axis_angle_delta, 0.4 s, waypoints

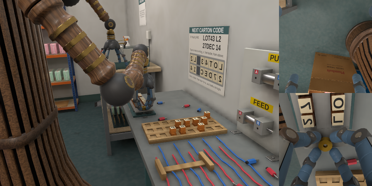R 422 190 874, 1 0 -100, 79 -61 1, 32, tips 0 -26 179, 25 0 179, 0 26 179, -26 0 179. L 211 744 1022, 0 0 -100, 93 -38 0, 195, tips 0 110 179, 110 0 179, 0 -110 179, -110 0 179. Base. Camera 413 -862 1271, -1 96 -30, 100 -1 -5

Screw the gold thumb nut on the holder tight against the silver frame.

right position: 0.0 -0.1 0.1; rotation: 0.00 0.01 1.00 51.6; gripper: 3.5; thumb: 0.0 -0.2 0.0; index: 0.2 0.0 0.0; middle: 0.0 0.1 0.0; ring: -0.1 0.0 0.0
left position: 0.0 0.0 0.0
base: 0.0 0.0 0.0
